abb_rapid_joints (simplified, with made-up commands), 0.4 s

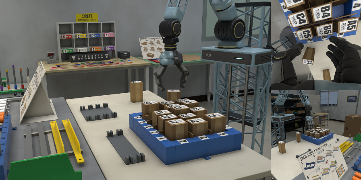R joints 4 29 8 125 -5 28 39, 569 30 214, -3 3 -100, 84 -54 -4, 82, tips 0 -54 176, 30 51 178, 0 52 178, -30 51 178. Torso joints 585. Camera 1575 1032 548, -59 -77 -25, -79 61 -2
MoveAbsJ [4.4,28.5,8.0,125.3,-4.6,28.4,39.3], v10, fine, tool0;
g_MoveTo 82.4;
Set_thumb [0.0,-54.0,175.9];
Set_index [30.3,51.4,178.0];
Set_middle [0.0,51.6,178.3];
Set_ring [-30.3,51.1,178.4];
Set_torso [585.3];

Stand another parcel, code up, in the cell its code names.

MoveAbsJ [10.8,22.4,4.7,137.9,-4.5,20.5,36.2], v300, fine, tool0;
g_MoveTo 82.8;
Set_thumb [0.0,-54.4,175.9];
Set_index [30.3,52.0,178.0];
Set_middle [0.0,51.2,178.3];
Set_ring [-30.3,51.4,178.4];
